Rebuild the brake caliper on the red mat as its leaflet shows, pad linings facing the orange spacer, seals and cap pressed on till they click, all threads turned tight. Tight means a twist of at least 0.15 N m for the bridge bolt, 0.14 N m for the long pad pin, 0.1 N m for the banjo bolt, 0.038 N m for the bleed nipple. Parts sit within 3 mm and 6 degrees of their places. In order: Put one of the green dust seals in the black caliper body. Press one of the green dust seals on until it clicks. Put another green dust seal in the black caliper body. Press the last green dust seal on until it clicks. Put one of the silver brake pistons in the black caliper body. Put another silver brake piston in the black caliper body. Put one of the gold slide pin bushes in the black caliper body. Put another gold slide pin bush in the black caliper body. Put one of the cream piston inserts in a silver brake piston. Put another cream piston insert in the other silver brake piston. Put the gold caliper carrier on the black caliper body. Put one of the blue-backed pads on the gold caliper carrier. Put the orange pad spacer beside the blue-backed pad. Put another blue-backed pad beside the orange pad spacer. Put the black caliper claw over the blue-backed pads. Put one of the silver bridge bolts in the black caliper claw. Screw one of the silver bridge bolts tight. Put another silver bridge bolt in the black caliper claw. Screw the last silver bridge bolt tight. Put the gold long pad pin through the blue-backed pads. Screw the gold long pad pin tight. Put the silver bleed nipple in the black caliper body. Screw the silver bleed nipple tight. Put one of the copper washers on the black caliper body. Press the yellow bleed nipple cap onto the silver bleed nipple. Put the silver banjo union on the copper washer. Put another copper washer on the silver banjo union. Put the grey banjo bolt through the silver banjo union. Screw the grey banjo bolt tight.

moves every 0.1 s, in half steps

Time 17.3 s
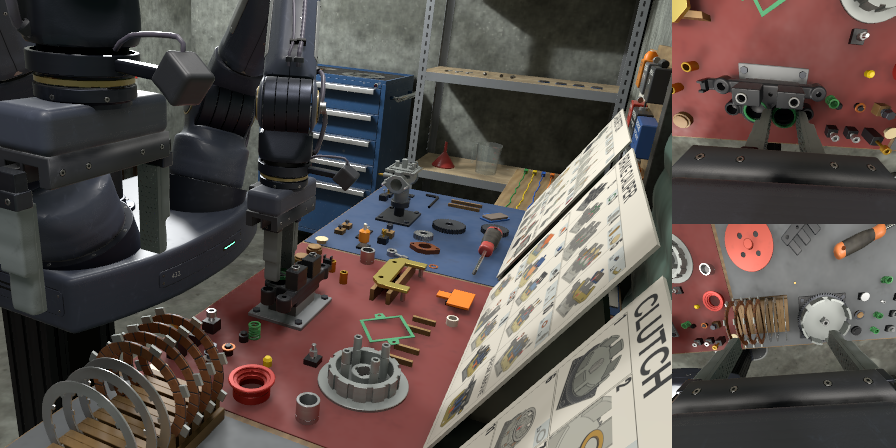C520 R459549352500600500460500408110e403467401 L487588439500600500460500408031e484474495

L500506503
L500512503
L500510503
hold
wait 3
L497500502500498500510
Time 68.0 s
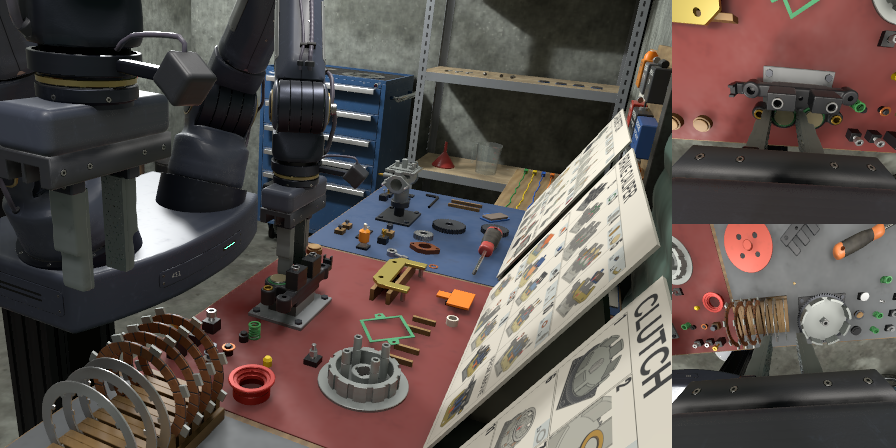C520 R460549351500600500460500409030e405466402 L490589447500600500460500409030e483472499

L500494503
L500482503
L498474501
L498474501
L500482503
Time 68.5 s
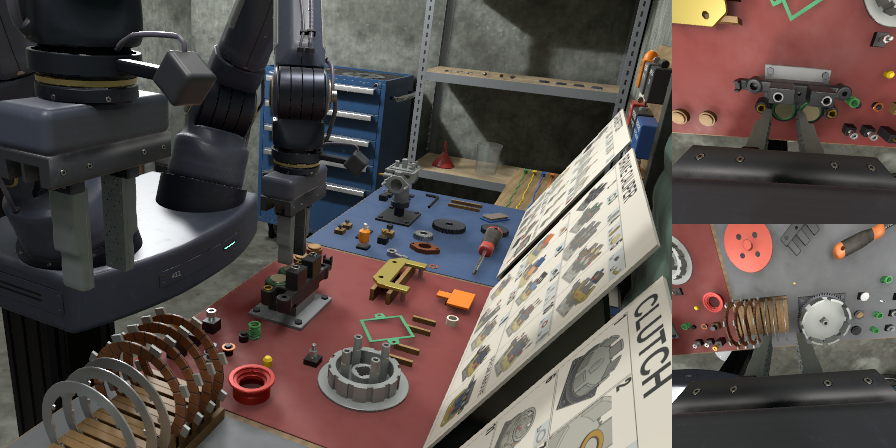C520 R460549351500600500460500409030e405466402 L490584447500600500460500408030e482470502

L500490503
hold
hold
L514480510500516500507
L535466519500538500500
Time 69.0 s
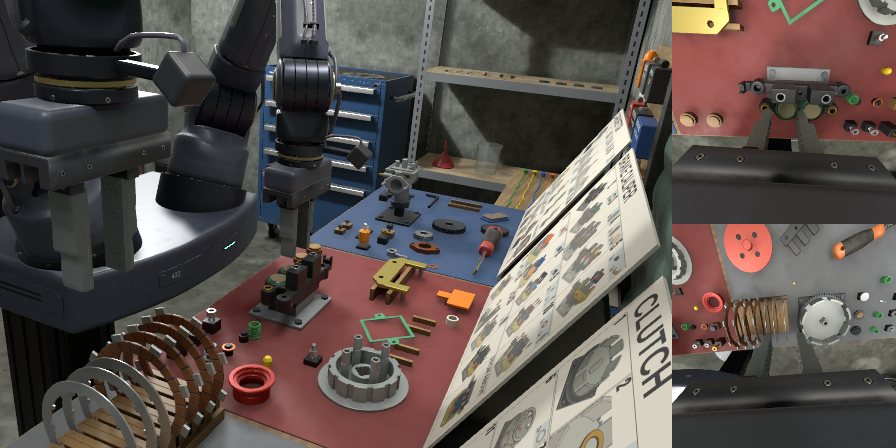C520 R460550351500600500460500409030e405466402 L492581448500600500452500412030e482470504

L566474535498570501500
L589494548500598500500
L601508554500610500500
L602518556500612500500
L602526556499614498500
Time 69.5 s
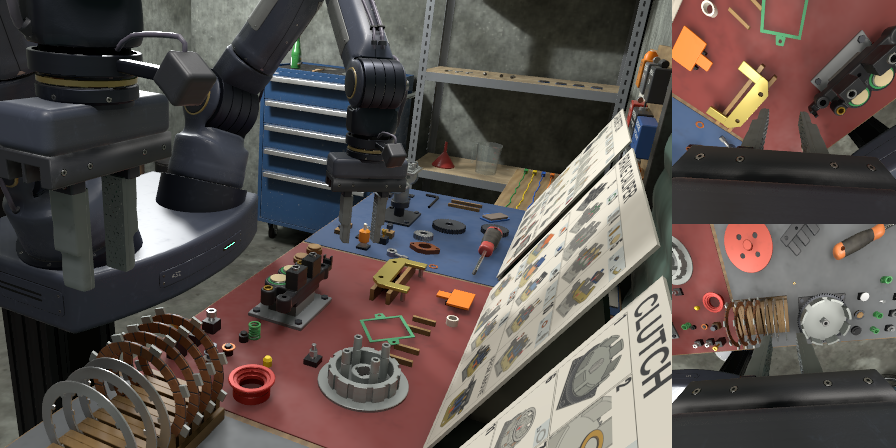C520 R460549352500600500459500409030e405466402 L518582461499600500401499486037e495474518

L593530550499606498500
L566538535499574498500
L534544520500540497500
L510528508500516497500
hold
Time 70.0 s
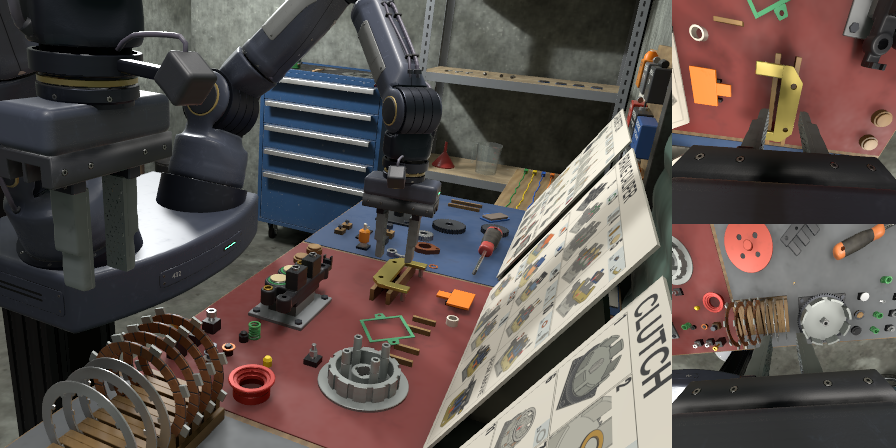C520 R460549352500600500460500409030e405466403 L530591468500600500406500534037e506482523

L500500503500500500500
hold
hold
L494510502500508500500
L490522502500514500500
